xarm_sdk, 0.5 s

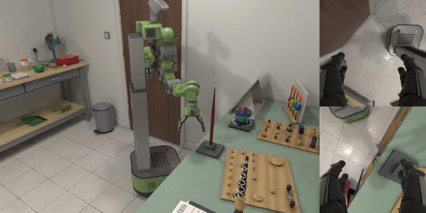R 133 -616 114, 0 -1 -100, 97 -25 0, 126, tips 18 -72 146, 18 73 147, -18 72 147, -18 -72 147. L 40 479 120, -1 -1 -100, 0 -100 1, 126, tips 18 74 147, 18 -74 147, -18 -74 147, -18 74 147. Base. Camera -271 -1792 820, 16 90 -41, 98 -19 -3
right.set_servo_cartesian([133.0, -616.3, 114.4, 179.8, 0.5, 75.4])
right.set_gripper_position(850)
right.move_thumb(18.2, -72.4, 146.4)
right.move_index(18.4, 72.6, 146.7)
right.move_middle(-18.4, 72.0, 146.7)
right.move_ring(-18.4, -72.5, 147.0)
left.set_servo_cartesian([40.0, 478.6, 120.0, 179.5, 0.4, 0.0])
left.set_gripper_position(850)
left.move_thumb(18.4, 74.0, 146.6)
left.move_index(18.4, -74.1, 146.5)
left.move_middle(-18.4, -74.1, 146.5)
left.move_ring(-18.4, 74.1, 146.5)
base.move(0.0, 0.0, 0.0)

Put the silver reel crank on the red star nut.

right.set_servo_cartesian([126.0, -626.9, 108.0, 179.5, -0.4, 75.4])
right.move_index(18.4, 72.7, 146.7)
right.move_middle(-18.4, 72.0, 146.6)
right.move_ring(-18.4, -73.2, 147.0)
left.set_servo_cartesian([33.0, 467.9, 126.0, 180.2, -0.1, 0.0])
base.move(-43.4, -70.4, 0.1)
